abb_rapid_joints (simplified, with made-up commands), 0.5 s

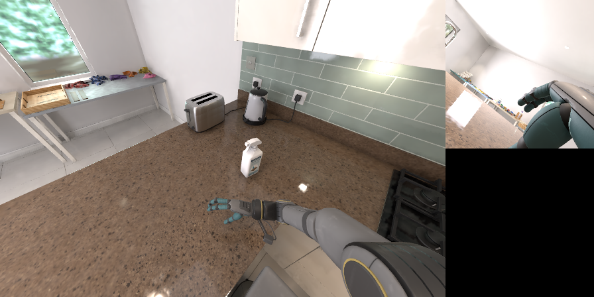R joints -44 22 2 126 -87 -83 44, 136 385 109, -58 51 -64, -29 61 74, 75, tips 13 -5 105, 18 83 105, 3 83 105. Torso joints 551. Base. Head 46 43. Camera -4 220 619, 51 53 -68, 72 -69 0
MoveAbsJ [-44.3,21.7,1.7,125.7,-87.2,-82.8,44.2], v10, fine, tool0;
g_MoveTo 75.1;
Set_thumb [13.0,-4.7,104.5];
Set_index [17.8,83.0,105.4];
Set_middle [3.2,83.1,105.0];
Set_torso [551.0];
Set_base [0.0,0.0,0.0];
Set_head [46.3,42.9];

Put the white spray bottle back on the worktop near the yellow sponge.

MoveAbsJ [-39.5,17.3,1.0,134.7,-69.3,-80.7,49.8], v100, fine, tool0;
g_MoveTo 74.9;
Set_thumb [13.0,-4.0,104.1];
Set_index [17.8,82.6,104.9];
Set_middle [3.2,83.1,104.9];
Set_base [0.0,-0.1,0.0];
Set_head [46.4,42.9];
